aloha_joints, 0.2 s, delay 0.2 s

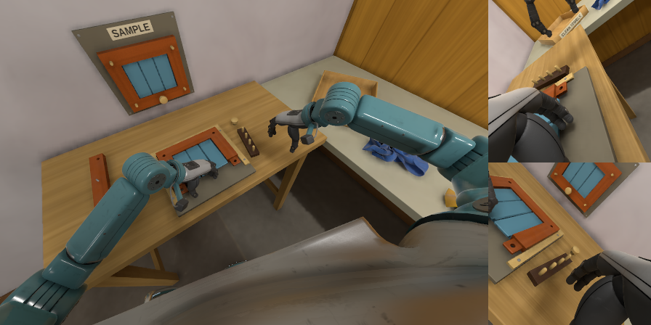R joints 32 63 -35 125 50 -66 29, 442 -267 973, 1 0 -100, 94 35 1, 75, tips 15 2 124, 21 91 125, 4 92 125. L joints 33 19 -49 111 35 -75 2, 411 10 898, 0 0 -100, -57 82 0, 70, tips 15 -4 124, 21 -90 126, 4 -90 126. Torso joints 358. Base. Camera 119 -24 1403, 54 -19 -82, -33 -94 0
[0.578, 0.337, -0.850, 1.931, 0.607, -1.313, 0.042, 0.73, 0.015, -0.004, 0.124, 0.021, -0.090, 0.126, 0.004, -0.090, 0.126, 0.553, 1.101, -0.603, 2.182, 0.873, -1.155, 0.509, 0.78, 0.015, 0.002, 0.124, 0.021, 0.091, 0.125, 0.004, 0.092, 0.125, 0.358, 0.000, 0.000, 0.000]

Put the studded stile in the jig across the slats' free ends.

[0.646, 0.427, -0.758, 1.982, 0.787, -1.378, -0.036, 0.74, 0.015, -0.004, 0.124, 0.021, -0.089, 0.126, 0.004, -0.090, 0.126, 0.554, 1.099, -0.604, 2.183, 0.871, -1.157, 0.509, 0.79, 0.015, 0.002, 0.124, 0.021, 0.092, 0.125, 0.004, 0.093, 0.125, 0.358, 0.000, 0.000, 0.000]
